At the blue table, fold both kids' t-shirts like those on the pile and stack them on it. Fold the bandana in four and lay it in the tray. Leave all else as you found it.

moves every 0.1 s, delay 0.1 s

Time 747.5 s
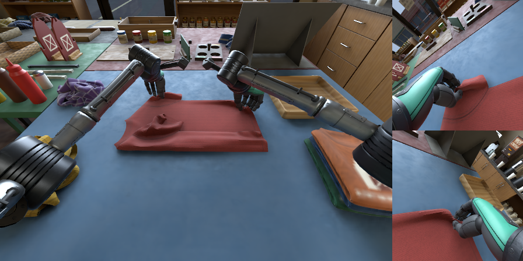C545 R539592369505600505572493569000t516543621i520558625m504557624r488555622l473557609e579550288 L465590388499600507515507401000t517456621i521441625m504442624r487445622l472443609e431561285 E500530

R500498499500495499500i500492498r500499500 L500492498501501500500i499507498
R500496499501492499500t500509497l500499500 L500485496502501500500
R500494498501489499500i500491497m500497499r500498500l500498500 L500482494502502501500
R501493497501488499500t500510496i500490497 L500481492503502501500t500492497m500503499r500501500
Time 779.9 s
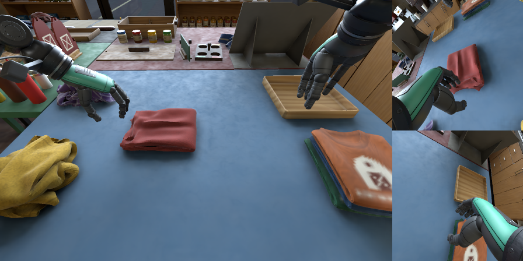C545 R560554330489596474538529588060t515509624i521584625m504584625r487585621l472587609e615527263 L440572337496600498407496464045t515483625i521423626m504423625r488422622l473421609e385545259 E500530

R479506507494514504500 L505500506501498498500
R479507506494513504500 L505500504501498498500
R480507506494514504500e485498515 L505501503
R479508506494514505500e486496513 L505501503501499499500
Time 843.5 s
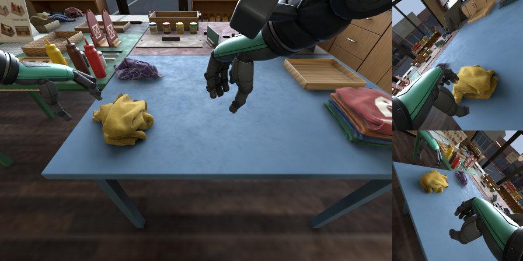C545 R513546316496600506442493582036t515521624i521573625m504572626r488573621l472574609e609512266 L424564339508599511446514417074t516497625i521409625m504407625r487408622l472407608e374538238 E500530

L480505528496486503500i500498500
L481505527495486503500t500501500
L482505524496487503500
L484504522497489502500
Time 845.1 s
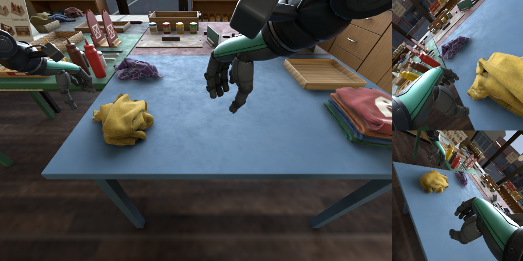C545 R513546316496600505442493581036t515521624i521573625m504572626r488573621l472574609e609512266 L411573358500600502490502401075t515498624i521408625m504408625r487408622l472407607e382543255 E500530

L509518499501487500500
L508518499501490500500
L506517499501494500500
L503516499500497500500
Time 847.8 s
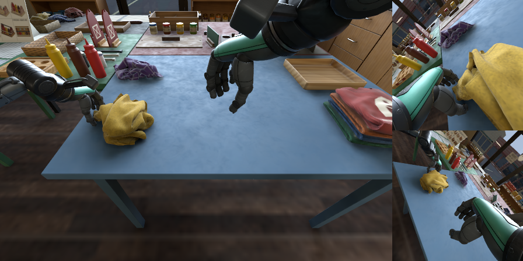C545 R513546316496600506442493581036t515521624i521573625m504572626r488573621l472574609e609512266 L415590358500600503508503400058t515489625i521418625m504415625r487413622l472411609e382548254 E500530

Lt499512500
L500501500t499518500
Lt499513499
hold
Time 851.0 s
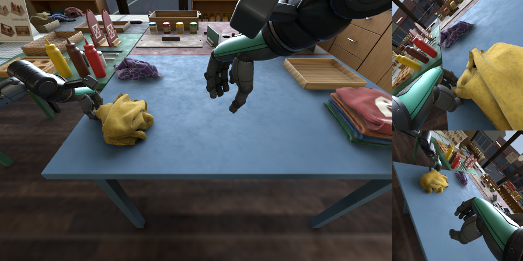C545 R513546316496600505442493581036t515521624i521573625m504572626r488573621l472574609e609512265 L414590358500600504508504400037t515476624i521425625m504423625r487423622l472421610e382548254 E500530

Lt500510501i500497500
Lt500507500
Lt500498500i500501500r500505500l500505500
Lt500490499i500504500m500502500l500506500
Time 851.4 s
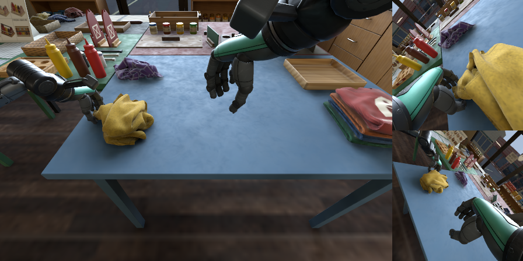C545 R513546316496600506442493581036t515521624i521573625m504572626r488573621l472574609e609512266 L414590358500600503508503400046t515483624i521422625m504422625r487422622l472420609e382548254 E500530

Lt501482497i500507499m500504499
Lt502478496i500510499m500505499
Li500508499m500505499r500503500l501502500
Lt501490497i500507499m500505499r500504500l501504500
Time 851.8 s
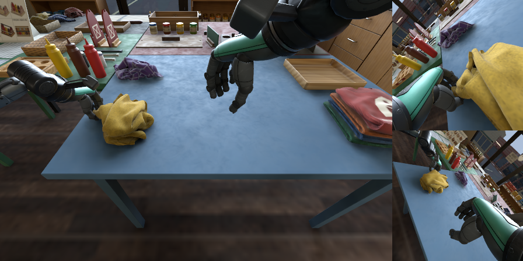C545 R513546316496600505442493581036t515521624i521573625m504572626r488573621l472574609e609512265 L415590358500600503508503400021t516465621i521431624m504427624r488427622l472425609e382548254 E500530

Lt500493498i500506499m500506499r500505500l500505500
Li500505499m500505500r500505500l500505500
Lt500496499i500504499m500504500l500504500
Lt500496499i500504499m500503500r500503500l500503500
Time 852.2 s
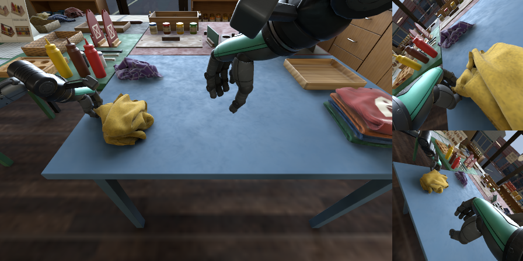C545 R513546316496600506442493581036t515521624i521573625m504572626r488573621l472574609e609512266 L415590358500600503508503400007t517457619i521437623m504433624r488433622l472431610e382548254 E500530

Lt500496499i500504499m500503499r500503500l500503500
Lt500496499i500504499
Lt500496499i499504500m500503500r500502500l500502500
Lt500495499i499505499
Lr500502500l500502500
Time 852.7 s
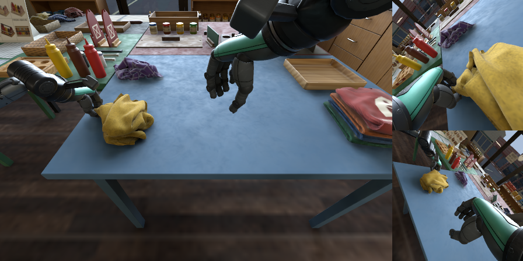C545 R513546316496600506442493581036t515521624i521573625m504572626r488573621l472574609e609512266 L414590358500600503508503400004t517456620i521438624m504436624r488437622l472435610e382548254 E500530

Lt500494498i500506499m500503500r500502500l500502500
Lt500493498r500502500l500502500
Li500507498m500503499r500502500l500502500
Lt501492497i500507498m500504499r500502500l500502500
Li500508498r500502500l500502500
hold
Lt500492497r500501500
Lt500491497m500504499r500501500l500501500
hold
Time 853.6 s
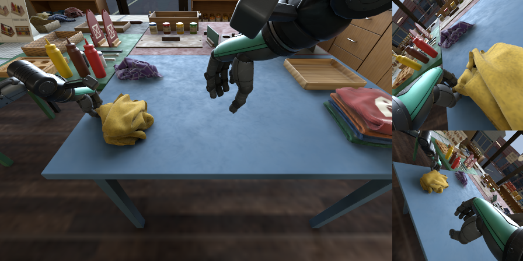C545 R513546316496600506442493581036t515521624i521573625m504572626r488573621l472574609e609512266 L414590358500600503508504400002t517456621i521439625m504439625r488442622l472440609e382548254 E500530

Li499509497r500501500
R503499501t500495500i500505501m500506500r500506500l500506500 L500497500t500490496m500504498r500501500l500501500
R508499502501499501500t500489500i500511501m500512500r500511500l501509500 L501492500
R513498504502499502500t500489500i500511500r500511500l500511500 L503485499501501500500r500501500
R517497504503498502500 L505479499502503500500i500510497
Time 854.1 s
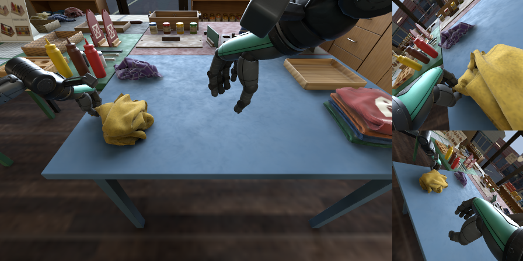C545 R515546317495600506442492581050t515515624i521580626m504580626r488580621l472581609e611512264 L415588358500600503508503400001t516455621i520439625m504439624r488443622l472441609e382547254 E500530

R520497505503498502500l500503500 L505474499502503500500
R522497506504498502500l500501500 L506471499501503500500
R524497507504498503500 L508468499502503500500m501504499e500490503
R526496508504497503500 L509467499502504500500
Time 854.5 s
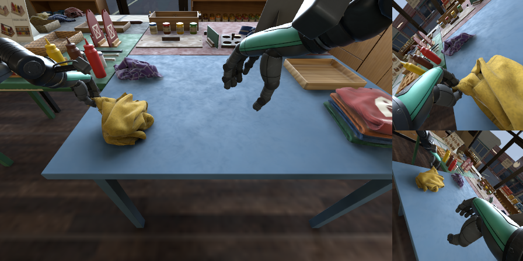C545 R523544320492599512440486579059t515510624i521584625m504584626r488585621l472587609e616517258 L417577358500600506504506400001t516456621i521439625m504439624r488443622l472441609e382545254 E500530

R527496508504497503500 L509466499503504500500
R528496508504497503500 L509467499503503500500l501501500
R528496509504497504500 L511467499503503500500
R529496509505497504500 L512466499503504500500
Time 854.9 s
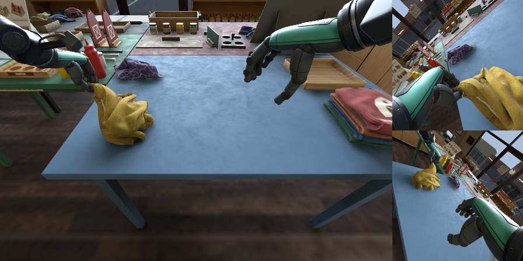C545 R535543324486598517437478575060t515509624i521584625m504584626r488585621l472587609e622522249 L421563358500599510499510401001t517456621i521439625m504440625r488443622l472441609e382542256 E500530

R529496509505497504500 L515466498504504500500
R527496508505497504500 L517465498504505500500
R526495508504497504500 L519463498505505499500
R524496507504497504500 L521462498506505499500e505489509
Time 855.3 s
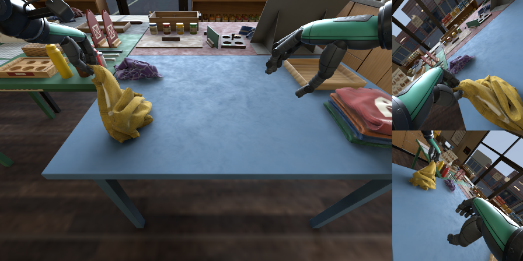C545 R546541328479595523436469570060t515509624i521584625m504584626r488585621l472587609e626526241 L428548357501599516492516402001t517456621i521439625m504440625r488443622l473442609e384539259 E500530

R522496507504497504500 L522461497507505499500
R520497506504496504500 L524461497507505499500
R517496505503496503500 L525461497507505498500
R514497504503497503500 L525461497507505498500
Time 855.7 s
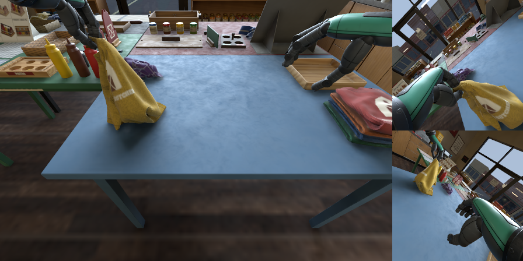C545 R555539331472592527434461565060t515509624i521584625m504584626r488585621l472587609e627528235 L438531357504597526485526405001t517455621i521439625m504440625r488443622l473442609e386535263 E500530

R511497503503497503500 L525461497507505498500
R509497503503497503500 L524462498508505498500
R508497503503497503500 L523464498508505498500
R507498502502497503500 L522465498507505498500t500490496e510488510
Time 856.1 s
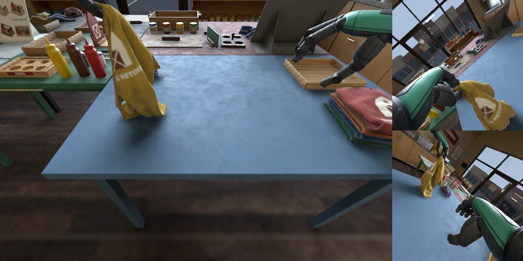C545 R560538333467589530433455560060t515509624i521584625m504584626r488585621l472587609e628529233 L449515356508593536479537409001t517455621i521439625m504440625r488443622l473442609e390531268 E500530

R507498502502497503500 L520466497507504498500e510487509
R506497502503497503500 L519467497507504498500e510488508
R506497502503497503500 L519466498507504498500e511487508
R506497502502496503500 L519466499508504498500t500490496
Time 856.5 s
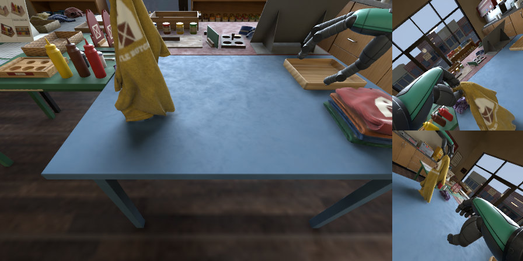C545 R562537334462587532433450555060t515509624i521584625m504584626r488585621l472587609e628530232 L457501356513589544475546415001t517455621i521438625m504440625r488443622l473442609e395526272 E500530

R506498502502496503500 L520465498508504497500
R506498502502496503500 L520465499508504496500r500501500
R505498502502496503500 L520464499508504496500
R505497501502496503500 L520464499509504497500
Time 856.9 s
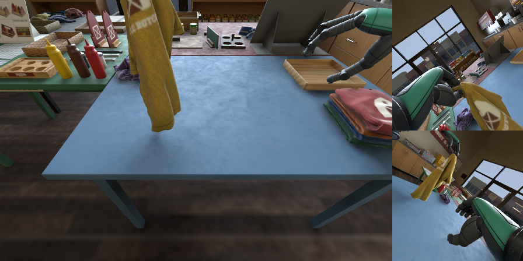C545 R565536335456584532432446550060t515509624i521584625m504584626r488585621l472587609e628530233 L466486356519583553472556422001t517455621i521438625m504439625r488444622l473442609e400522276 E500530

R505497501502497503500 L520465499509504497500
R505498501502497502500 L519466499509503496500
R504498502502497502500 L519467499508503496500
R504498502502497503500 L518468499508503496500
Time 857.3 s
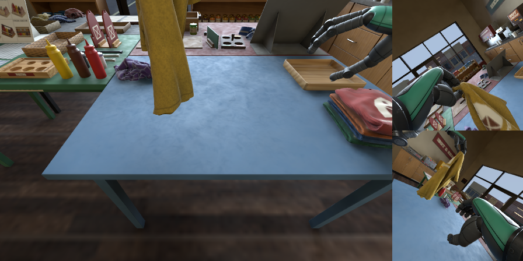C545 R567535336451581532432442544060t515509624i521584625m504584626r488585621l472587609e628530233 L475471356526575561471567431001t517455621i521438625m504439625r488444622l473442609e407517280 E500530

R504498501501497503500 L517470499508504496500e511489503
R503499501501497502500 L516472499507503496500
R502499501501497502500 L514474500507503497500
R502498501501497502500 L514475500507503497500
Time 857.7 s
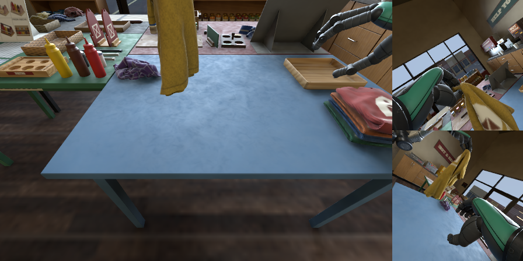C545 R568534337447579532432438540060t515509624i521584625m504584626r488585621l472587609e628530234 L483457356533566567471575440001t517455621i521438625m504439625r488444622l473442609e413511281 E500530

R502499500501498501500 L512479500506502497500
R502498500501498501500 L510482499505501497500
R501499500501498501500 L508485499504501497500
R501499500 L506489500503501498500
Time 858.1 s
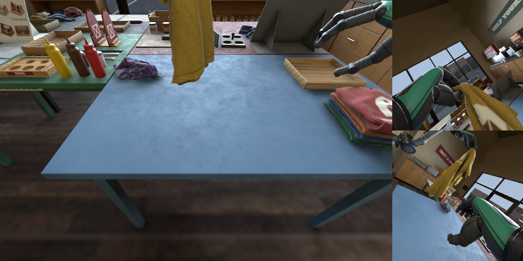C545 R569534337444577531432436537060t515509624i521584625m504584626r488585621l472587609e627530235 L488449356537560571472580447001t517455621i521438625m504439625r488444622l473442609e418508282 E500530

L504493501502501499500
hold
hold
hold
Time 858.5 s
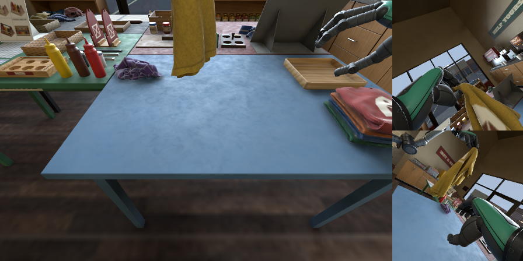C545 R569534337444577531432436536060t515509624i521584625m504584626r488585621l472587609e627530236 L489446356539558572473582449001t517455621i521438625m504439625r488444622l473442609e419507283 E500530

hold
hold
L500499499
hold
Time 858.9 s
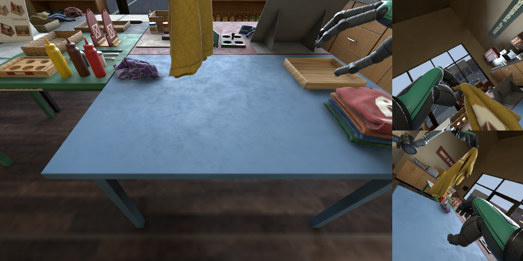C545 R569534337444577531432436536060t515509624i521584625m504584626r488585621l472587609e627530236 L489446356539558572473582449001t517455621i521438625m504439625r488444622l473442609e419507283 E500530

hold
hold
E503490
E508465
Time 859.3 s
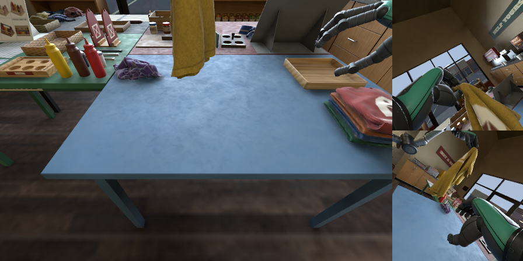C545 R569534337444577531432436536060t515509624i521584625m504584626r488585621l472587609e627530236 L489446356539558572473582449001t517455621i521438625m504439625r488444622l473442609e419507283 E500530

E516432
E522404
E525392
E524401
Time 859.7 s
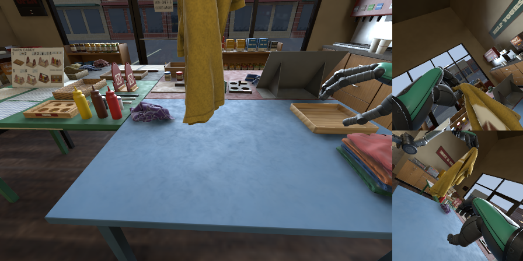C526 R577541328446577535435436541060t515509624i521584625m504584626r488585621l472587609e628538223 L499454354544558569469582451001t517455621i521438625m504439625r488444622l473442609e424514286 E505510

E517428
hold
hold
hold
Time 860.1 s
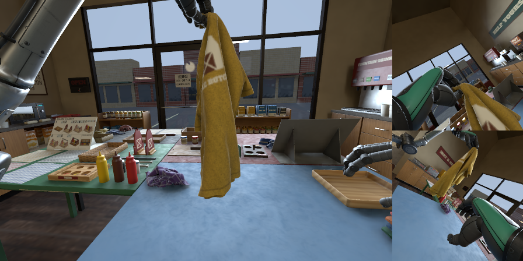C512 R582547324448577538438436545060t515509624i521584625m504584626r488585621l472587609e627544216 L506460353548558566466582453001t517455621i521438625m504439625r488444622l473442609e427520290 E508497

hold
hold
hold
hold
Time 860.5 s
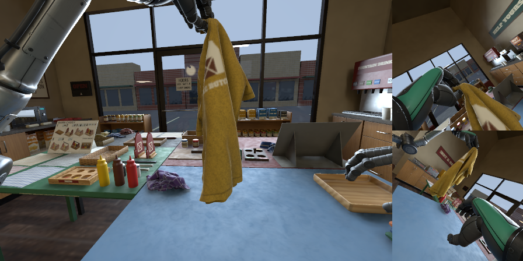C511 R582547324448577538438436545060t515509624i521584625m504584626r488585621l472587609e627544216 L506460353548558566466582453001t517455621i521438625m504439625r488444622l473442609e427520290 E508496

hold
L500501498500502500500
L500503497501505500500
L500505496501508499500
L500506495500510499500
L500507494500512500500
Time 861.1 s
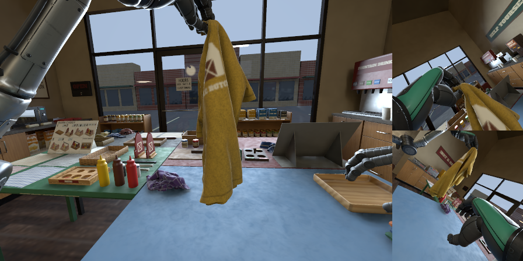C511 R583547324448577538438436545060t515509624i521584625m504584626r488585621l472587609e627544216 L506461352552557564464582456001t517455621i521438625m504439625r488444622l473442609e426523290 E508496

L501508493500513500500
L501509493500514499500
L501510493501516499500
L501511493501517499500
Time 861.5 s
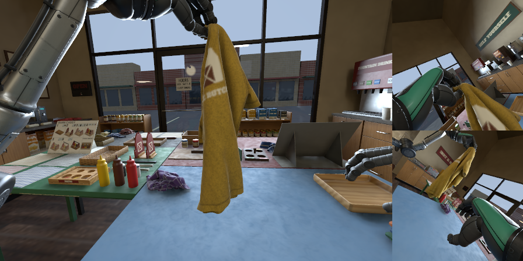C511 R583547324448577538438436545060t515509624i521584625m504584626r488585621l472587609e627544216 L507465349563556553457583464001t517455621i521438625m504439625r488444622l473442609e425528292 E508496

L502511492500517499500
L502511492500518500500e505512503
L502512491500518500500e506510503
L502511491500518499500
